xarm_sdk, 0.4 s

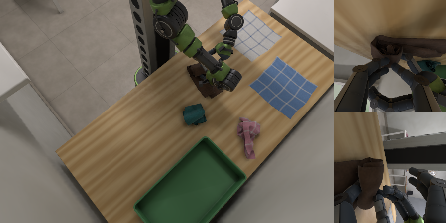R 281 -67 850, -94 15 -30, -30 5 95, 89, tips 0 -58 145, 12 48 147, -12 48 146. L 307 -40 840, -20 -78 -59, 97 -24 0, 4, tips 0 11 146, 12 -10 147, -12 -10 147. Base. Camera 587 -572 1750, -24 23 -94, 68 73 1
right.set_servo_cartesian([281.2, -66.8, 850.1, 107.7, 0.0, -98.9])
right.set_gripper_position(597)
right.move_thumb(0.0, -57.8, 144.7)
right.move_index(11.5, 47.9, 146.6)
right.move_middle(-11.5, 47.9, 146.5)
left.set_servo_cartesian([306.5, -39.8, 839.5, -179.9, 53.9, 76.1])
left.set_gripper_position(26)
left.move_thumb(0.0, 11.0, 145.7)
left.move_index(11.5, -10.3, 146.8)
left.move_middle(-11.5, -9.7, 146.7)
base.move(0.0, 0.0, 0.0)

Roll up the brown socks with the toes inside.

right.set_servo_cartesian([293.3, -70.0, 852.1, 108.4, 0.1, -98.9])
right.set_gripper_position(570)
right.move_thumb(0.0, -52.9, 145.4)
right.move_index(11.5, 48.8, 146.4)
right.move_middle(-11.5, 48.0, 146.9)
left.set_servo_cartesian([306.6, -39.7, 839.3, -180.0, 53.8, 76.0])
left.set_gripper_position(28)
left.move_thumb(0.0, 11.5, 146.1)
left.move_index(11.5, -10.4, 146.8)
left.move_middle(-11.5, -10.0, 146.8)
base.move(-0.1, -0.2, 0.0)
